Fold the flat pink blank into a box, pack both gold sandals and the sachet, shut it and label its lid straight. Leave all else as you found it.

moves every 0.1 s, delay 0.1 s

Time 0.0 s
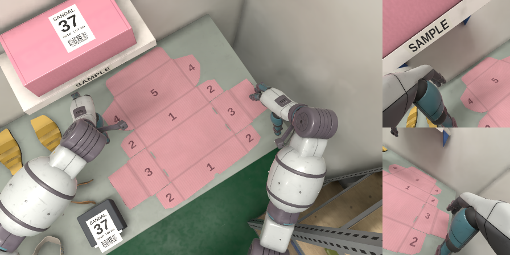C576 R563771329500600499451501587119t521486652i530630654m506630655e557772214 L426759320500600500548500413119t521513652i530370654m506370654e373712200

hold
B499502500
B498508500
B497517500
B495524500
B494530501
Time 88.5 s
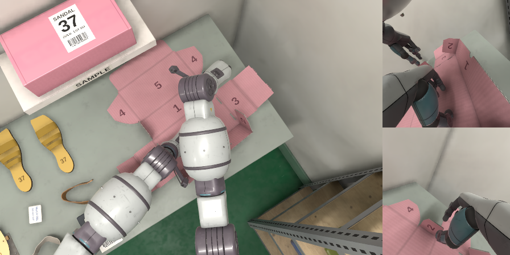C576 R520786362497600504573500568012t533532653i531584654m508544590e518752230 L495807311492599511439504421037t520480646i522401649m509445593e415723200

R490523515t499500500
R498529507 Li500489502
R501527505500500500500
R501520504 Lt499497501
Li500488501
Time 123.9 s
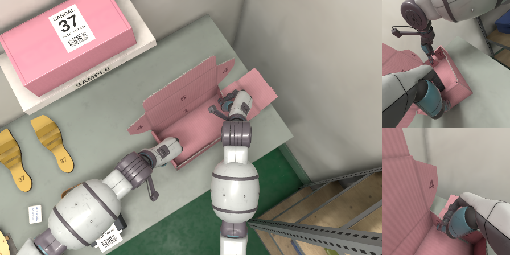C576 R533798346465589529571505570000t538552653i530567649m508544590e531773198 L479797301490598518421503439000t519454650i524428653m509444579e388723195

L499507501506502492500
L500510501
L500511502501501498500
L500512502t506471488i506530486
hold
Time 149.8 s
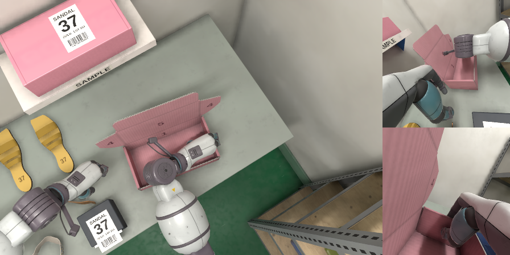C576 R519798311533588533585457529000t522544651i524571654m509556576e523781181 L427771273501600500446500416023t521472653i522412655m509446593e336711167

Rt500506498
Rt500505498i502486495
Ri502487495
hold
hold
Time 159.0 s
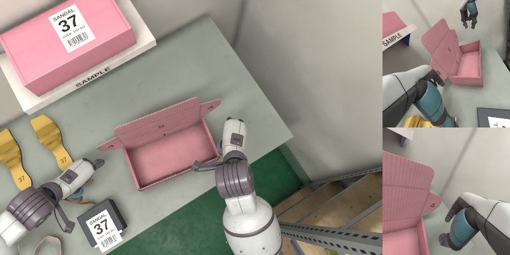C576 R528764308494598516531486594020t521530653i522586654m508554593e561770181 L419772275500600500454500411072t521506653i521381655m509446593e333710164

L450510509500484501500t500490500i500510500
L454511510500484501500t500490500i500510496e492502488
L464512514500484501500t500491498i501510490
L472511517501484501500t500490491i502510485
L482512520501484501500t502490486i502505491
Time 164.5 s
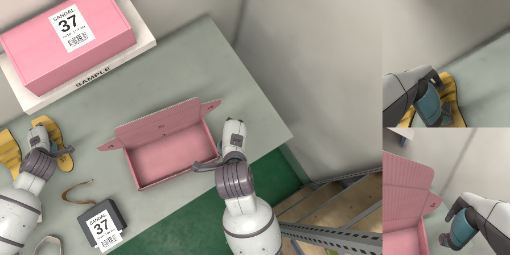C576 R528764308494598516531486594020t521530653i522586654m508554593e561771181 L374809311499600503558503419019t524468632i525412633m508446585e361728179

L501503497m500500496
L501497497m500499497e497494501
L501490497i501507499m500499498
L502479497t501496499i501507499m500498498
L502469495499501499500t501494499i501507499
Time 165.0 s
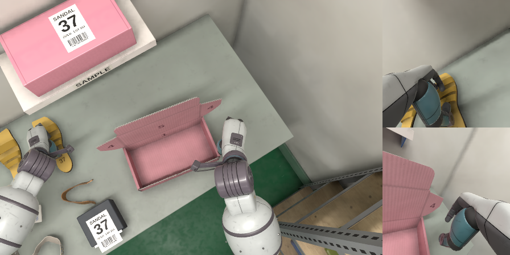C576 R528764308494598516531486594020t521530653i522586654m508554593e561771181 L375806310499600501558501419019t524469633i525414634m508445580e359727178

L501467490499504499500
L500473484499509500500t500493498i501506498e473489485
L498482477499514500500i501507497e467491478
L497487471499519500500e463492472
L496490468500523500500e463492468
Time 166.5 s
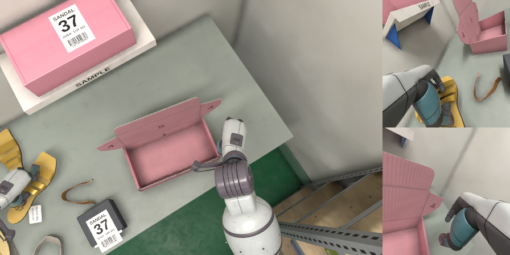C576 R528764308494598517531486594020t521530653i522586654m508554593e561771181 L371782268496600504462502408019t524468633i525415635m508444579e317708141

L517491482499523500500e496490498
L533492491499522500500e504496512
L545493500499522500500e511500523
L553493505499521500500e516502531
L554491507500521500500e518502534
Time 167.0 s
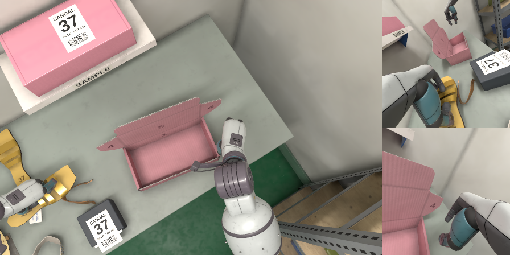C576 R528764308494598516531486594020t521530653i522586654m508554593e561770181 L386777262496600505428501431019t524468633i525415635m508444579e316703142

L554491507500520500500e521502535
L553493507500519501500e523503535
L552493510500516501500e526502536
L551496514500512500500e528503535
L551499519501507500500e530503535
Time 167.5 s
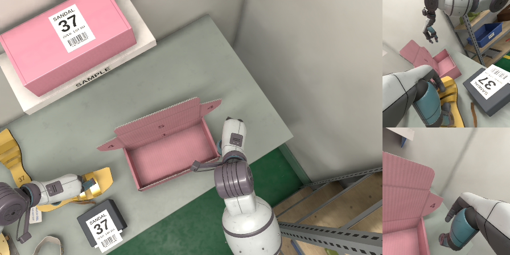C576 R528764308494598516531486594020t521530653i522586654m508554593e561770181 L413773267497600507409500458019t524468633i525415635m508444579e327704161

L549500522502503500500e531502534
L549501524502500501500
L548501524502499501500
L549502524503500500500
L548502524503500500500e538501529
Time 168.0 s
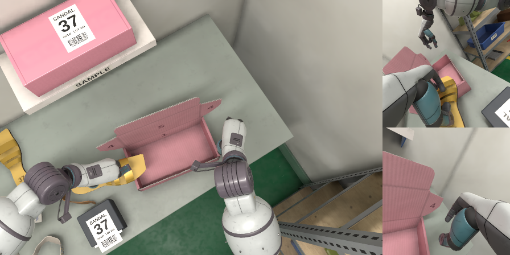C576 R528764308494598516531486594020t521530653i522586654m508554593e561771181 L439773280496599509408500461019t524468633i525415635m508444579e344705179

L548502525503500501500t501494498e540498529
L548500525e542498527
L549503524502500501500e544502525
L548502525503499501500e545501523
L546503524e545501520
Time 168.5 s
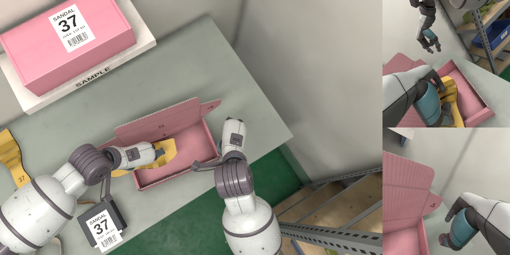C576 R528764308494598516531486594020t521530653i522586654m508554593e561771181 L462774292495599512408500462019t525468633i525415635m508444579e366706194

L541506522503500500500e544502516
L531515519503500501500
L518525516503500501500
L506533512503500501500
L499537510503500500500
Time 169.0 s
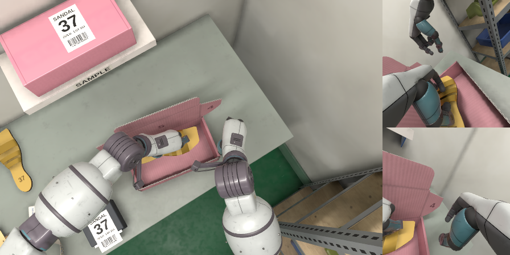C576 R528764308494598516531486594020t521530653i522586654m508554593e561770181 L481782304493599516408500462019t525468633i525415635m508444579e389708202

L497536508503500500500
L498533506503499500500e513515497
L499529504e512511498
L500524502e511510498
L500523501e511511497
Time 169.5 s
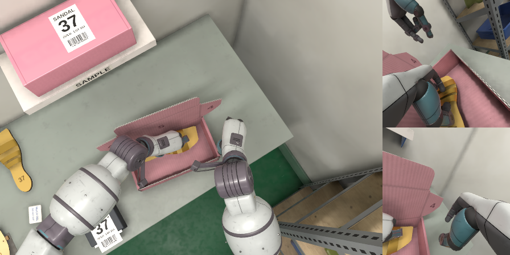C576 R528764308494598516531486594020t521530653i522586654m508554593e561770181 L480798308493598519408501461019t525468633i525415635m508444579e397717200

L500522500e511511497
L500517500t500495499i501504499e509508498
Lt499495498i500503500m500501502e506504500
hold
L501501500500501502500t499494497m500501503
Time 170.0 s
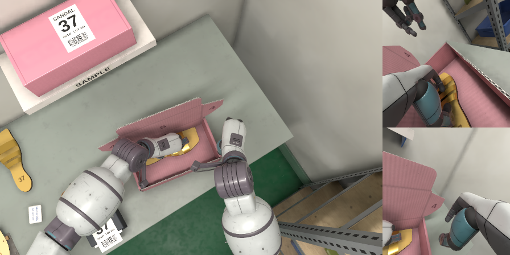C576 R528764308494598516531486594020t521530653i522586654m508554593e561770180 L480807308494598519408502461020t525471635i526416633m508445580e402721199

hold
L500500500500500501500t500495498m500500503
hold
L500500500t500498500i500502500m500500501
Lt500500501i500501500m500500498
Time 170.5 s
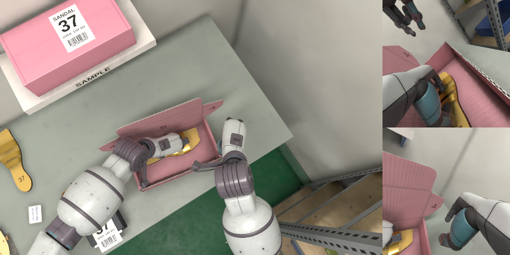C576 R528764308494598516531486594020t521530653i522586654m508554593e561770180 L481807308493598519408501461020t525470634i525415634m508445583e402721199

L500501500t500501500i500499500m500500498
hold
Lt500501499i500498500
Lt500502500
R500500500 Lt500506501i499495500m500500501
Lt498508503i498491505m500501505
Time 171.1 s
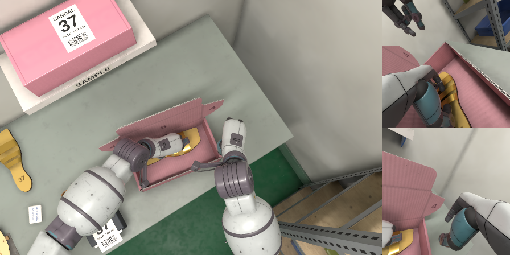C576 R528764308494598516531486594020t521530653i522586654m508554593e561770180 L481807308492598519408500461023t524473634i525413634m508445582e402721199

Lt499505502i498492505m500500507
Li499494504m500500507
Li499496502m500500506
Li499496502
hold
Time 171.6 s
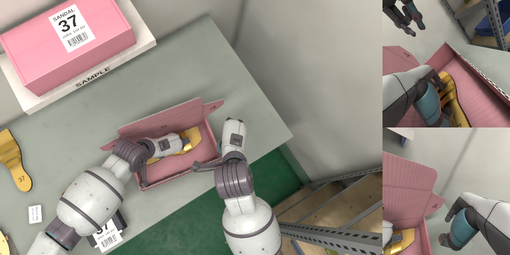C576 R528764308494598516531486594020t521530653i522586654m508554593e561770180 L480807308493598520408501461033t523479636i524406639m508446591e402721199

Lt500499500m500500501
hold
hold
L501490498t500499500i500501500
L502478494t500496499i500504499m500500499
L501466491499501500500t501494499i501508498m500500496
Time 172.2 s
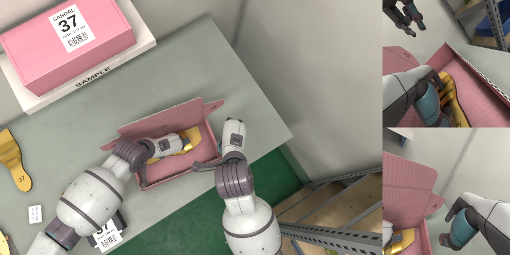C576 R528764308494598516531486594020t521530653i522586654m508554593e561771180 L481806307493598519408501461033t523478636i523404640m508446593e401721199

L500461487497501499500t501493499i501508498
L497456484496499499500t500502499i500498499m500500502e471478503
L493455482495498498500t500502500i500497500m500500503e467476502
L482463480495495497500t500502498i500498497m500500503
L470474479495491497500t500502498i500499497
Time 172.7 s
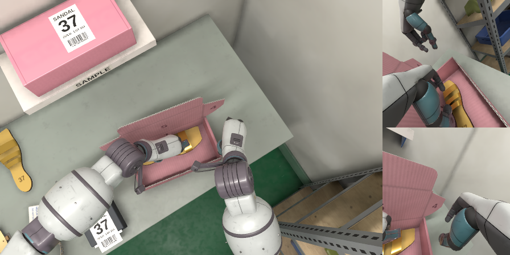C576 R528764308494598516531486594020t521530653i522586654m508554593e561771180 L480785300494599516408500461027t524474635i524409638m508446592e386710200

L458485479496487497500i500499498
L451491479496484497500e448494478
L448494478496483497500e449495474
L448494478496483497500e452496472
L449496478496483497500
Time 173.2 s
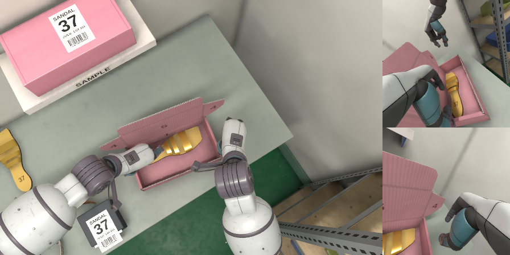C576 R528764308494598516531486594020t521530653i522586654m508554593e561771180 L462777290496600509418502442029t524476633i524408635m508446593e360706190

L449497478496483498500
L448497480496483498500
L448497484497483498500e465498468
L448503491497482499500e471499472
L448507499498482499500e478502476
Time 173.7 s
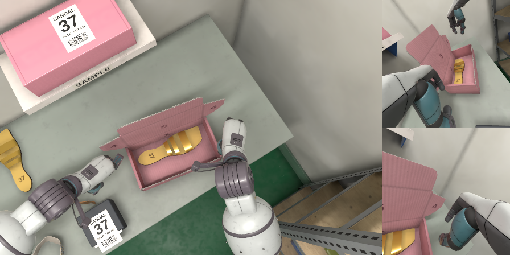C576 R528764308493598516531486594020t521530653i522586654m508554593e561771180 L435774278499600502440501420029t524476633i524408635m508446593e339706173

L447511507499481500500
L446512511500481500500
L447513512500481500500
L447514512500481501500
L447514513500481501500e495504490
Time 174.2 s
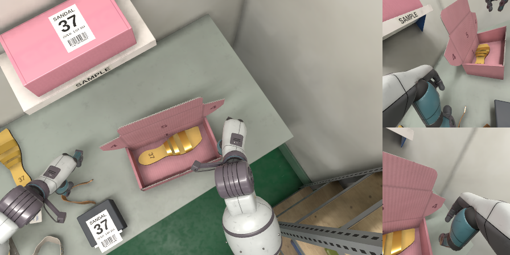C576 R528764308494598516531486594020t521530653i522586654m508554593e561771181 L407779279501600500470500404029t524476633i524408635m508446593e330709161

L448514513500481501500
L448513513500481501500
L447514512500481501500
L446514512501481501500
L447514512501481501500e501504498
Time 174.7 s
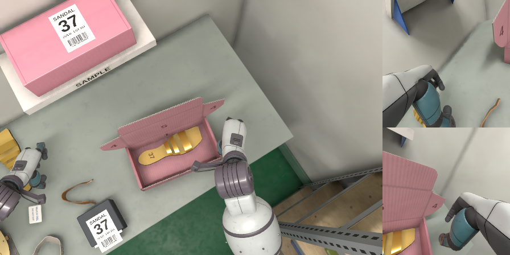C576 R528764308494598516531486594020t521530653i522586654m508554593e561771180 L376786286501600499508499400029t524476633i524408635m508446593e329713157

L447514512500481501500
L447513513500481501500
L448514513500481501500
L451513512501483501500
L469508508501489501500
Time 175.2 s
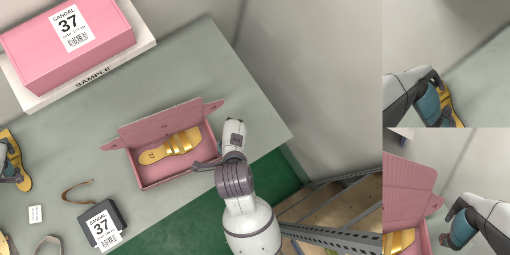C576 R528764308494598516531486594020t521530653i522586654m508554593e561771180 L350793291501600500539499408029t524476633i524408635m508446593e331715158

hold
hold
hold
L499510501500499501500e503501503
L497520502e506505505
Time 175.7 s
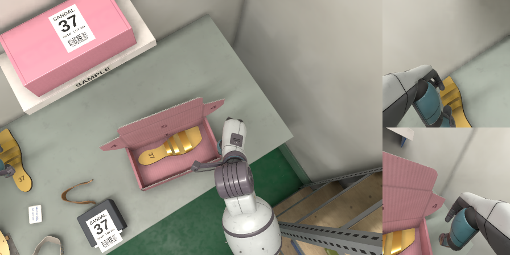C576 R528764308494598516531486594020t521530653i522586654m508554593e561770180 L340795294500600500551500414029t524476633i524408635m508446593e332716159

L498526502e508509505
L500523501
L500519500
L500516499
L500514499
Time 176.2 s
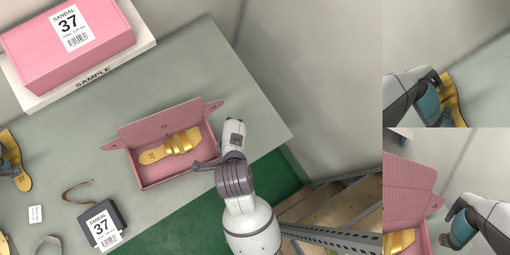C576 R528764308494598516531486594020t521530653i522586654m508554593e561771181 L339806295500600500551500414029t524476633i524408635m508446593e336720161

L500513500
L500513499499500500500
Li499498502
Li499498503
hold
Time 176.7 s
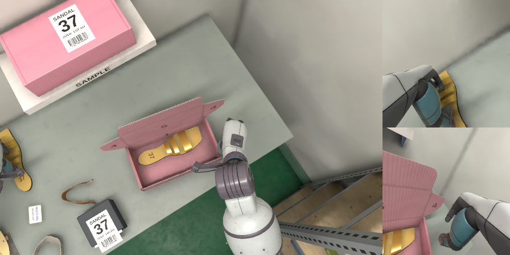C576 R528764308494598516531486594020t521530653i522586654m508554593e561771180 L339808295499600502552503414029t524476633i525408633m508446593e337722161

Lt500498500i500500503
Lt500495500i500504502
Lt500492500i501508502
Lt500490500i501511502
Lt500497501i501510502
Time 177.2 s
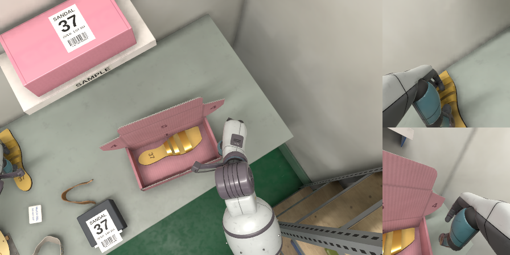C576 R528764308494598516531486594020t521530653i522586654m508554593e561771180 L339809295498600503551503414025t524473633i525409633m508446593e337722161

Lt501502500i500499501
Lt500500499i500501499m500500498
Lt501496498i501503498m500501496
Li501505499
Lt501494499i501506500m500500496
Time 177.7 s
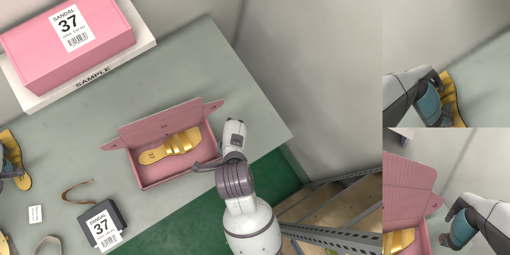C576 R528764308494598516531486594020t521530653i522586654m508554593e561771180 L339809295499600503551503414020t524471633i525413633m508446591e337722161

Lt500495499m500500496
Lm500500496
Lt500495499m500500496
L501508498m500500496
L501505498
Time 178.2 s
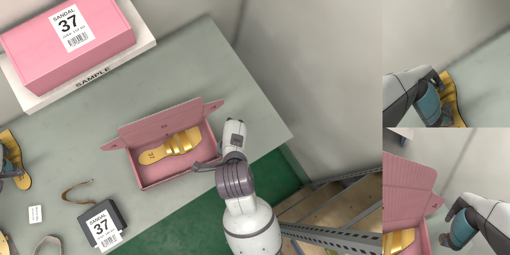C576 R528764308494598516531486594020t521530653i522586654m508554593e561771180 L338809295499600502551503414019t524469633i526414633m508447584e337722161

L501501498m500499497
L501495498
L501488498i500506499m500499498
L502477497t501494498i501507499m500499498e491487497
L503469495499501500500e487483495
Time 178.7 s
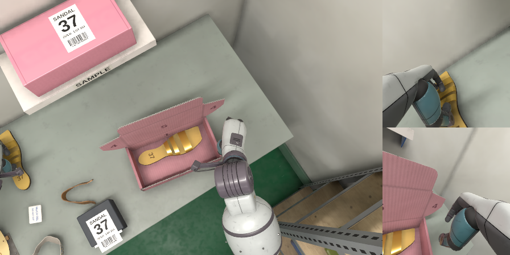C576 R528764308494598516531486594020t521530653i522586654m508554593e561771181 L339807294499600501552501414019t524469634i526414634m508445580e336721161

L508468491499505500500t500493498i501507498e485484490
L514474487499509499500e484488487
L520479484499514499500e483489483
L525484481499519499500i501508497e483490482
L529487479499522500500e484490482
